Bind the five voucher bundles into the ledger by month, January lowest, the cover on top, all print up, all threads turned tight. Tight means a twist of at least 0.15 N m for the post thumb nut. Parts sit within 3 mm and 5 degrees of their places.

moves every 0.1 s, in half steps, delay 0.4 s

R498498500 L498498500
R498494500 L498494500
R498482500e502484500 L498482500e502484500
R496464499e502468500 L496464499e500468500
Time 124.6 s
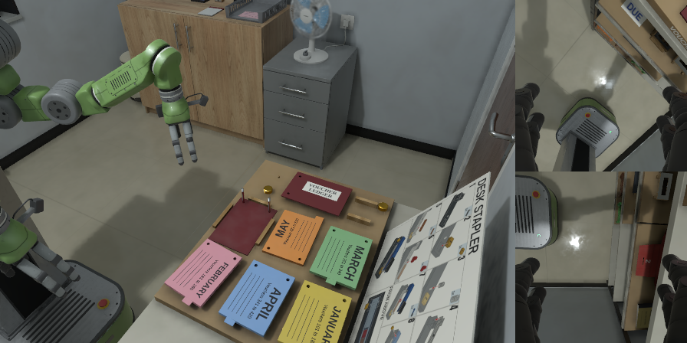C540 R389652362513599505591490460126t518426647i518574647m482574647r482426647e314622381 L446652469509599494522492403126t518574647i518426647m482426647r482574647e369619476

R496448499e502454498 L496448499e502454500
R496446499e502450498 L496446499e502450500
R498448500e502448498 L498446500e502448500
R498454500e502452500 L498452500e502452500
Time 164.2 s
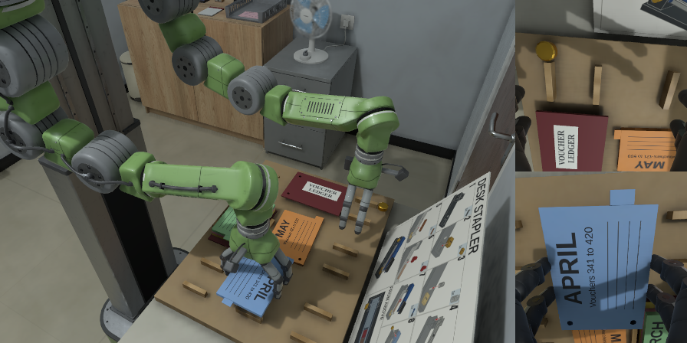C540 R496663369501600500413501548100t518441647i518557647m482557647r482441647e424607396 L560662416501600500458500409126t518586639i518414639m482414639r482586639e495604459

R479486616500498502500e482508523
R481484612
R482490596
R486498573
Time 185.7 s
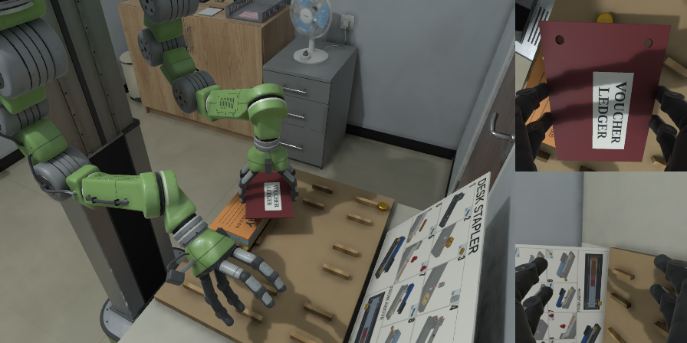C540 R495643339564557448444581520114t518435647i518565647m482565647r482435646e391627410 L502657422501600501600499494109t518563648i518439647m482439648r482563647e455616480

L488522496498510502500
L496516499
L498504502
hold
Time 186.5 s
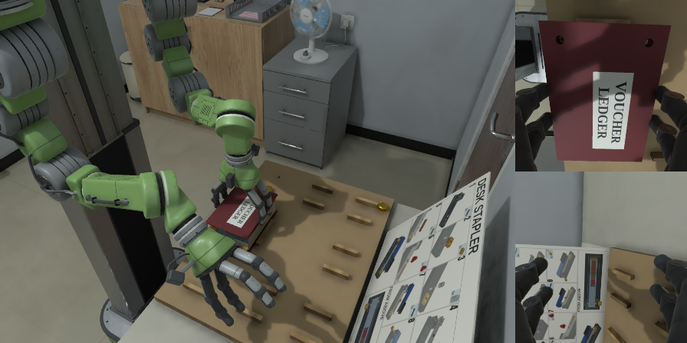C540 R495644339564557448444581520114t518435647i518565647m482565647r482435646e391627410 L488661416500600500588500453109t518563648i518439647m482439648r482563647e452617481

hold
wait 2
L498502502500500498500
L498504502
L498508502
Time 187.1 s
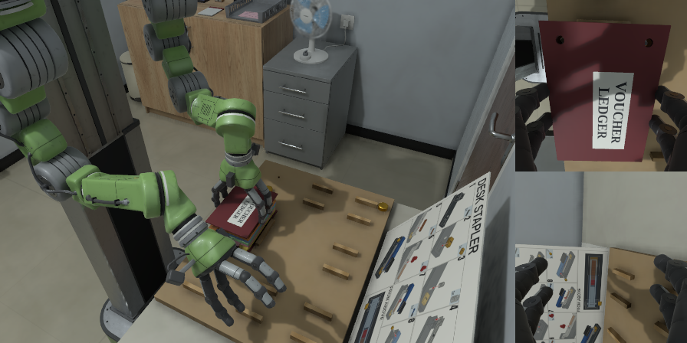C540 R495644339564557448444581520114t518435647i518565647m482565647r482435646e391627410 L488661416500600500588500453109t518563648i518439647m482439648r482563647e452617481

L500510500
L500512500
L498512502
L498512502
L498510502t500491501i500517502m500517502r500481502
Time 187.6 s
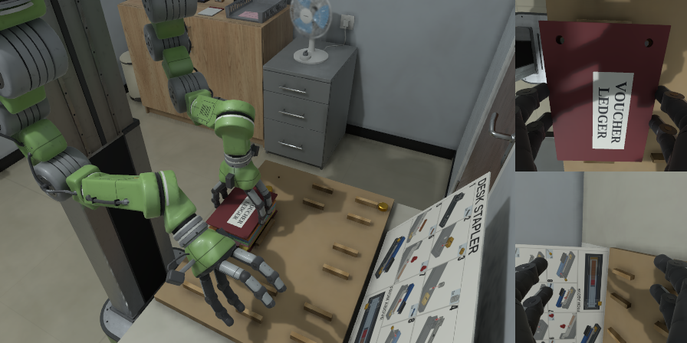C540 R495644339564557448444581520114t518435647i518565647m482565647r482435646e391627410 L488662416501600500588500453109t518563648i518439647m482439648r482563647e452617482

L500506502t500497501i500506501m500506501r500494501
Lt500501500i500499500m500499500r500501500
Lt500501500m500499500r500501500
Lt500501500i500498500m500498500r500501500
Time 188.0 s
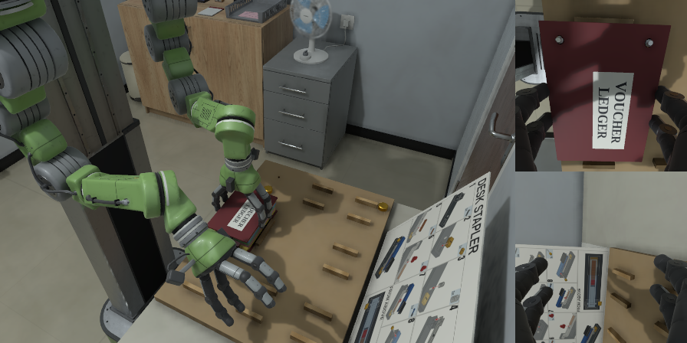C540 R495644339564557448444581520114t518435647i518565647m482565647r482435646e391627410 L488665416501600500588500453109t518563648i518439647m482439648r482563647e451619482

Lt500502500i500498500m500498500r500502500
Lt500504500i500496500m500496500r500504500
hold
Li500497500m500497500
Li500498500
Lm500499500
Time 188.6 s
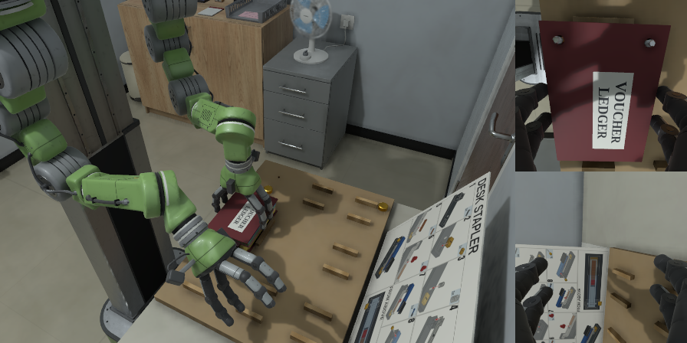C540 R495644339564557448444581520114t518435647i518565647m482565647r482435646e391627410 L488666416501600500588500453116t518567647i518435647m482435647r482566647e451619482

hold
Li500499500
hold
Lt500500499m500499500
L498498502
L498486502
L499472504500498500500t500497500i500502500m500502500r500498500
L503458507500488500500t500492500i500508500m500508500r500492500
L506452513500476500500t500488500i500511500m500511500r500488500
L514466525500458500500t500490500i500511500m500510500r500489500
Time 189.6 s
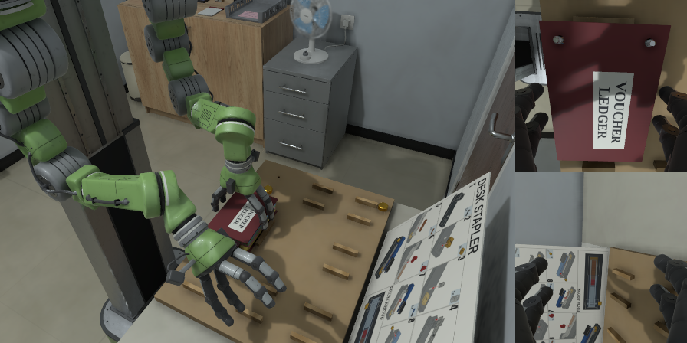C540 R495644339564557448444581520114t518435647i518565647m482565647r482435646e391627410 L488666416501600500588500453124t518570647i518430647m482430647r482569647e451619482

L521486534500440500500t500493500i500510500m500510500r500489500
L525498543500422500500t500496500i500511500m500510500r500489500
Re500502500 L529502547502410500500t500495500i500510500m500510500r500489500e495498519
L532504550502406500500t500494500i500511500m500510500r500489500e495496519
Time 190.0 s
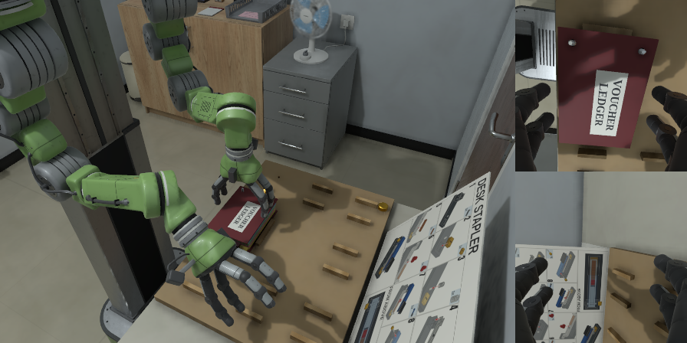C540 R495644339564557448444581520114t518435647i518565647m482565647r482435646e391627410 L489657417501600500593499464105t518560647i518439647m482439647r482560647e452616482

L532502550500404500500t500493500i500511500m500510500r500489500e493498517
L534502552500402500500t500492500i500511500m500511500r500488500e493506515
L534502552500402500500t500492500i500511500m500511500r500488500e493502515
L532504552500402498500t500491500i500512500m500512500r500488500e494502511
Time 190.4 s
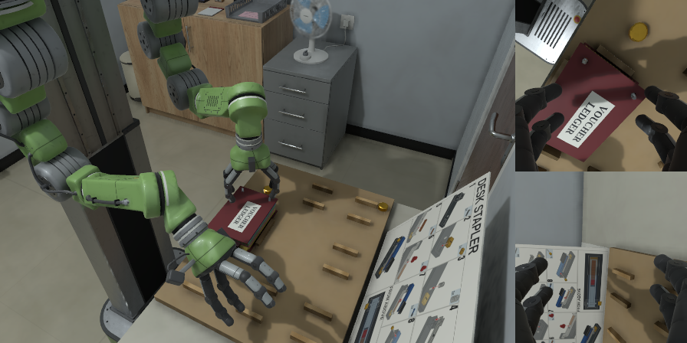C540 R495643339564557448444581520114t518435647i518565647m482565647r482435646e391627410 L494657426500600501598500520086t518553647i518451647m482451647r482547647e451616485

L530502550500404498500t500492500i500512500m500512500r500494500e494500511
L527502545500414500500t500489500i500506500m500506500r500494500e497502508
Re498492502 L524504538500426500500t500488500i500505500m500506500r500496500
L517520531502444500500t500495500i500503499m500503499r500498499
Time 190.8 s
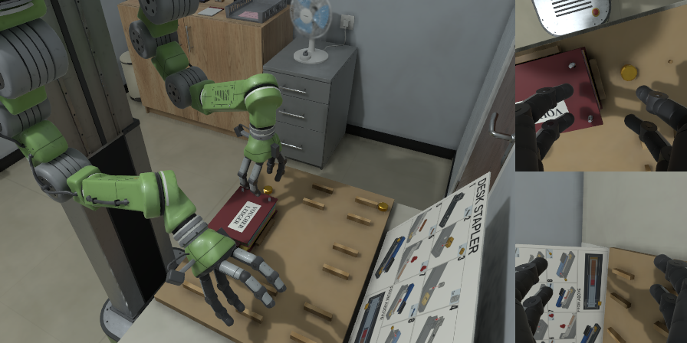C540 R495643339564557448444581520114t518435647i518565647m482565647r482435646e391628410 L502657436500600500563500578064t518543647i518464647m482463647r482534647e450617488

L513532522502460498500t500497499i500509498m500510498r500491498
L506536511500480498500t500498500i500501500m500502500r500499500
L501530504t500496499i500504499m500504499r500497499
L498518502500498500500t500491498i500509497m500510497r500491497
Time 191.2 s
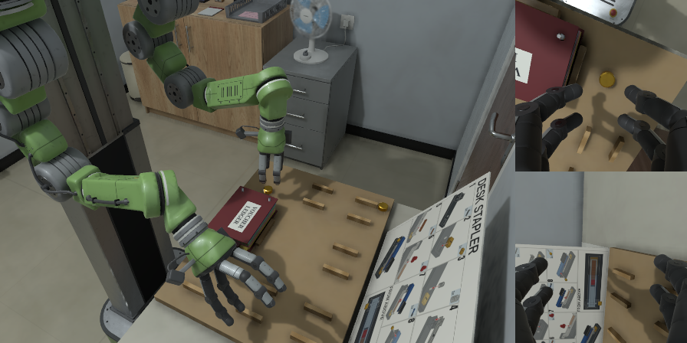C540 R495643339564557448444581520114t518435647i518565647m482565647r482435646e391627410 L507659445500600500510500600042t518530647i518473647m482472647r482527647e449617490

Lt500497500i500498500m500498500r500502500
hold
hold
L500504502500498500500r500503501
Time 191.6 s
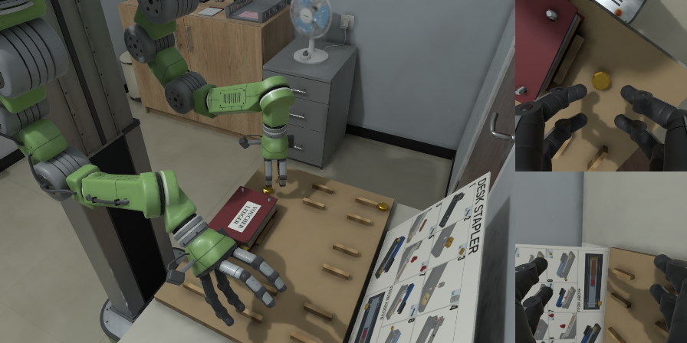C540 R495644339564557448444581520114t518435647i518565647m482565647r482435646e391627410 L509666447500600500497500600034t518527646i518477646m482477646r482523646e448622490

L500508502500492500500
L500516502500486500500
L500522502498482498500
L498528502498486498500
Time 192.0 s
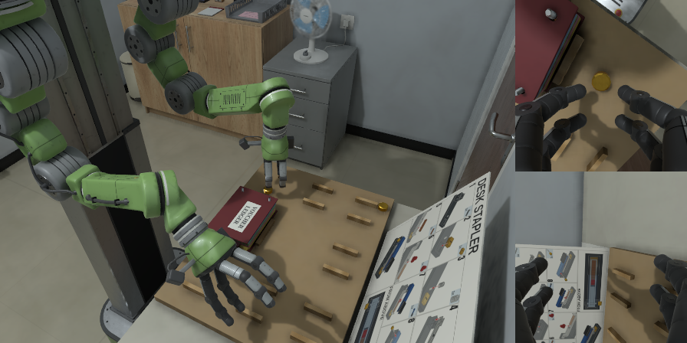C540 R495643339564557448444581520114t518435647i518565647m482565647r482435646e391627410 L509666447500600500496500600034t518525646i518476646m482476646r482525646e448622490

L498528502500492500500
L498526502500496500500
L500520502
hold
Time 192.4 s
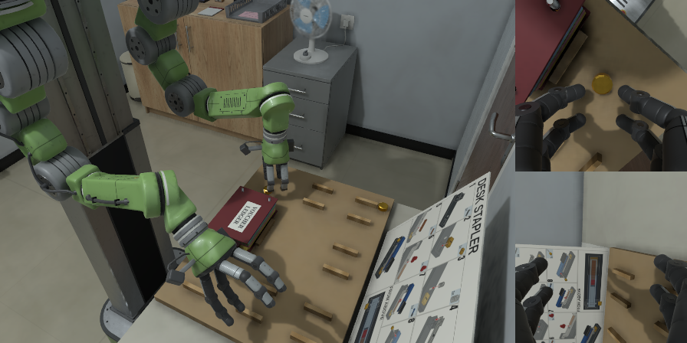C540 R495644339564557448444581520114t518435647i518565647m482565647r482435646e391627410 L509670447500600500486500599034t518525646i518475646m482475646r482526646e448624491

hold
hold
L498500502t500496500i500504500m500504500r500495500
Lr500490500
